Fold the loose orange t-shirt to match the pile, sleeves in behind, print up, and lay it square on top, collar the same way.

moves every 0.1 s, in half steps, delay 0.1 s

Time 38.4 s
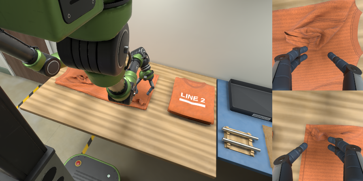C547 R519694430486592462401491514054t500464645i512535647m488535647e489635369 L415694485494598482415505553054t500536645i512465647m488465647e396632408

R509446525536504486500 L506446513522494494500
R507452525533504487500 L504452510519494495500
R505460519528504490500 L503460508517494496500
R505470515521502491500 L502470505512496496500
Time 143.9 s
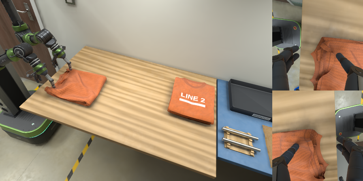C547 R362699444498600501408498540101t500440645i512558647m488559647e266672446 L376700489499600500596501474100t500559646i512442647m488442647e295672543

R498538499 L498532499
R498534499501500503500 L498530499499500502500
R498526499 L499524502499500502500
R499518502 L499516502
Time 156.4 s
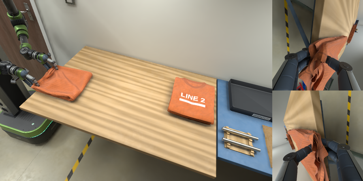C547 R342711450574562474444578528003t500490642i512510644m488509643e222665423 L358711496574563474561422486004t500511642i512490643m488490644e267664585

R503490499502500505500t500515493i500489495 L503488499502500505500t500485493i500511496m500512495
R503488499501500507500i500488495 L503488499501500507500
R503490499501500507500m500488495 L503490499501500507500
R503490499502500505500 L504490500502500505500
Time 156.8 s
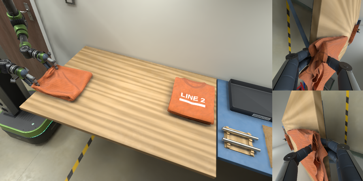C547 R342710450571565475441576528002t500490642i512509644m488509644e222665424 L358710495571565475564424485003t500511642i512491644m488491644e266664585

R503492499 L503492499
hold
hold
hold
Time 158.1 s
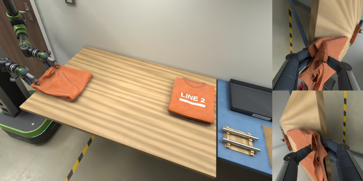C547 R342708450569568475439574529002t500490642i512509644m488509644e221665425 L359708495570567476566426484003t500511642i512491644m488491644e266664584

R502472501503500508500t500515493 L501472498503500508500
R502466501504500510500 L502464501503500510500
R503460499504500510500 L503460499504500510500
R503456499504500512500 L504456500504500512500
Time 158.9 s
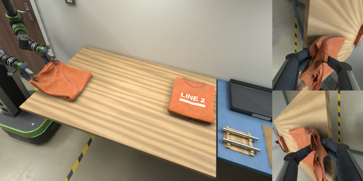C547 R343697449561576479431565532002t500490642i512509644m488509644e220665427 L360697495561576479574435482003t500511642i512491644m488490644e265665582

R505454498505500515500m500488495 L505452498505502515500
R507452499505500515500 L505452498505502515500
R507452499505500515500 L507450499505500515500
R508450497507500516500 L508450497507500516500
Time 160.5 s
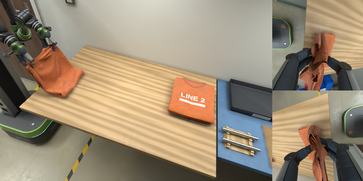C547 R350665447527596491412528538002t500491642i512509645m488510645e255673445 L367665493527596491593472475003t500510642i512491644m488490645e287673549

R517446494507500520500 L517446494507500520500t500485493
R515452495506500517500 L513452494506500517500
R510464496504500512500 L510464497506500513500
R506474496503500510500 L505474498
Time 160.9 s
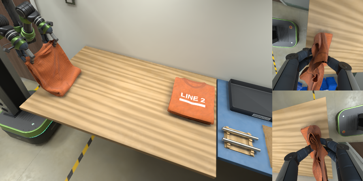C547 R353657446516599495410517539002t500491642i512509645m488510645e273671448 L370657492516599494595483474003t500510642i512491644m488490645e301671537

L503486499502500505500m500514494
L500492500t500485493
hold
Li500513495
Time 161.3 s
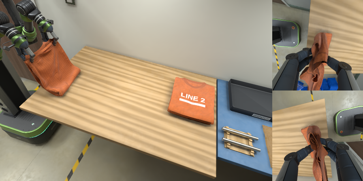C547 R354654446512599496409513539002t500491642i512509645m488510645e279670448 L370654492513599496596487474003t500510642i512490644m488490645e306669533

hold
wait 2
R497492501e500494500 L497492501e499494502
R497480501e500480500 L497480501t500484492i500513494e499482502
R497462501e500464500 L497464501e499464502
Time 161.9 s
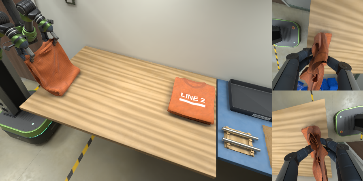C547 R354654446512599496409513539002t500491642i512509645m488510645e279669448 L370654492513599496596487474003t500510642i512491645m488490645e306669533

R497446501e504450500 L497448501e503450499
R497432501e513442501 L497432501e509442493
R497430501e513440501 L497430501e509440493
R498434499e508442501 L497434501e506440496
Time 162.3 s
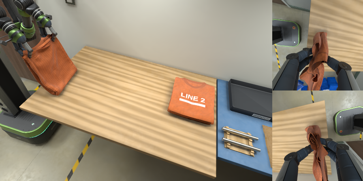C547 R354645446513599496409513539002t500491642i512509645m488510645e280663448 L370645492513599496596487474003t500510642i512491645m488490645e306662533

R498442499e502442501 L498440499e503442499
R497444501e498444499 L498442499e500444500
R497442501e500444500 L498442499e502444501
R497442501e502444501 L497442501e502444501
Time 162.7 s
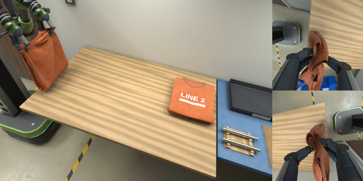C547 R354636446513599496409513539002t500491642i512509645m488510645e281653448 L370636492513599496596487474003t500510642i512491645m488490645e307653532

R497442501e502444501 L497442501e502444501
R497444501e498444499 L497444501e499444502
R497446501e496444499 L497446501e497444503
R497454501e488446497 L497454501e492446510
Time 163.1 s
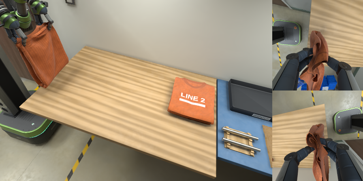C547 R354627446513599496409513539002t500491642i512509645m488510645e281644448 L370627492513599496596487474003t500510642i512491645m488490645e307644532

R497468501e488460497 L497468501e493460508
hold
hold
R498496499
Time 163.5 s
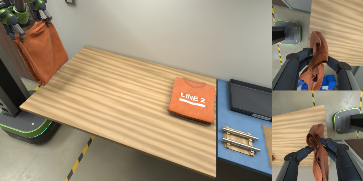C547 R354622446512599496409513539002t500491642i512509645m488510645e279637448 L370622492513599496596487474003t500510642i512491645m488490645e306637533

hold
hold
hold
hold
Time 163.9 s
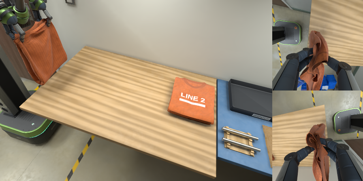C547 R354622446512599496409513539002t500491642i512509645m488510645e279637448 L370622492513599496596487474003t500510642i512491645m488490645e306637533

hold
hold
hold
hold
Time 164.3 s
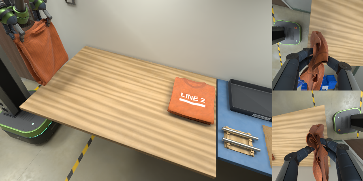C547 R354622446513599496409513539002t500491642i512509645m488510645e279637448 L370622492513599496596487474003t500510642i512491645m488490645e306637533

hold
hold
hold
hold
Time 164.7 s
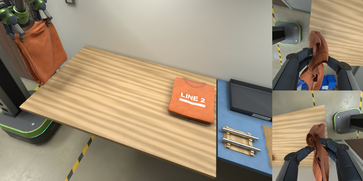C547 R354622446512599496409513539002t500491642i512509645m488510645e279637448 L370622492513599496596487474003t500510642i512491645m488490645e306637533

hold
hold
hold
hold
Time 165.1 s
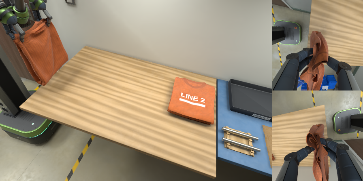C547 R354622446513599496409513539002t500491642i512509645m488510645e279637448 L370622492513599496596487474003t500510642i512491645m488490645e306637533

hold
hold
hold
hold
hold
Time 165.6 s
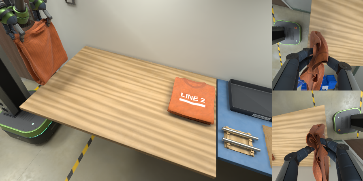C547 R354622446513599496409513539002t500491642i512509645m488510645e279637448 L370622492513599496596487474003t500510642i512491645m488490645e306637533

B501499501
B502496502
B504493504
B506490506
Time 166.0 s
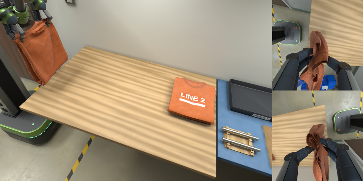C547 R354622445513599495409513539002t500491642i512509645m488510645e279637447 L371622492513599496596487475003t500510642i512491645m488490645e306637533

B508487508
B510483510
B512480512
B514477514
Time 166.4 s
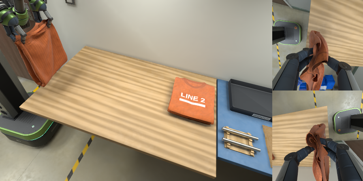C547 R358622441513599496408513536002t500491642i512509645m488510645e282637442 L373622488513599496596487477003t500510642i512491645m488490645e307637527

B516474516
B518471518
B520469519
Ri500486494 B522466521
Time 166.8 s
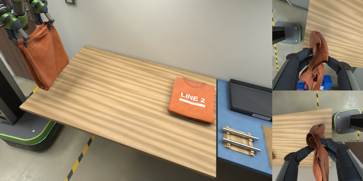C547 R365622433513599497406513532002t500491642i512509645m488510645e288637431 L377622480513599497597487482003t500510642i512491645m488490645e309637517

B523463522
B524461524
B526458526
B528456527
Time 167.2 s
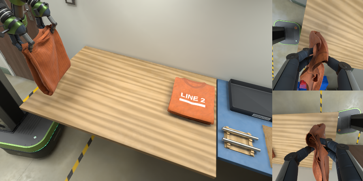C547 R375622422513599497404513525001t500491642i512509645m488510645e299637415 L384622470513599498598487489003t500510642i512491645m488490645e313637503

B530454529
B531452530
B532449531
B533447532
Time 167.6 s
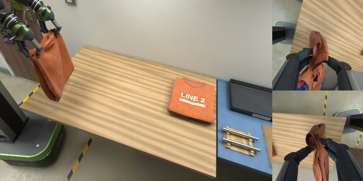C547 R389622410513599499402513516001t500491642i512509645m488510645e313637397 L393622459513599499599487498003t500510642i512491645m488490645e320637486

B535446533
B536445534
B537443536
B537441537
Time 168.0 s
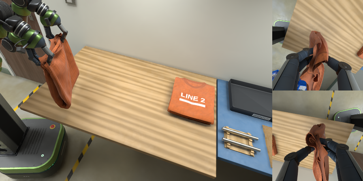C547 R406622397513599500401513506001t500491642i512509645m488510645e332637376 L406622446513599500599487508003t500510642i512491645m488490645e330637466

B538440537
B539440537
B540439538
B540438538
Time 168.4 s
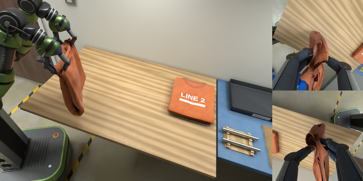C547 R426622385513599502401513495001t500491642i512509645m488510645e355637357 L420622434513599502597487519002t500510642i512491645m488490645e342637445

B540438538
B541438539
B541437539
B541437539
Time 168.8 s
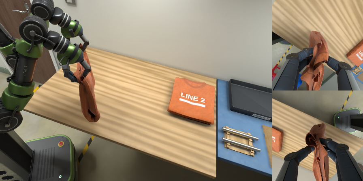C547 R449622376513599503402513483001t500491642i512509645m488509645e382637339 L437622423513599504594487531002t500510642i512491645m488490645e359637425

B540437539
B540437539
B540438538
B540439538
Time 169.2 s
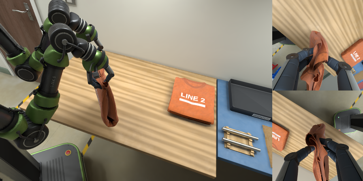C547 R473622369512599505405513471001t500491642i512509645m488509645e410637324 L455622415512599505590487542002t500510642i512491645m488490645e377637407

B539439538
B539440537
B538441536
B537443536
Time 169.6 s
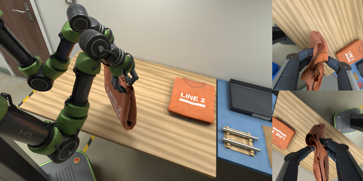C547 R497622365512599506409513461001t500491642i512509645m488509645e440637313 L474622408512599506584487552002t500510642i512491645m488490645e397637391

B536444535
B535445534
B534447532
B533449531
